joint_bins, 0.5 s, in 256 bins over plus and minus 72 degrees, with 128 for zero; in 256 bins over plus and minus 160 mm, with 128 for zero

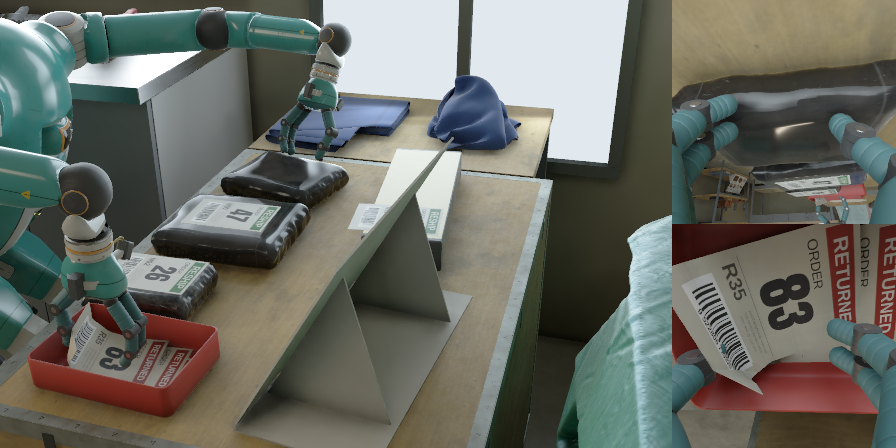R joints 122 119 -102 96 104 -80 17, 402 -571 47, -5 0 -100, 96 -27 -5, 77, tips 0 -52 143, 12 40 147, -12 43 146. L joints 115 49 -71 54 -61 91 -7, 621 109 63, -26 -44 -86, 80 -59 6, 69, tips 0 43 146, 12 -42 146, -12 -43 147. Torso joints 284. Base. Camera 794 -1515 713, -6 89 -45, 100 5 -3

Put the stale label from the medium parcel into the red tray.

122 113 124 109 137 119 121 210 128 128 130 128 130 128 128 130 128 128 127 128 127 128 128 128 109 128 128 128 128 127 128 128 129 128 128 128 128 128
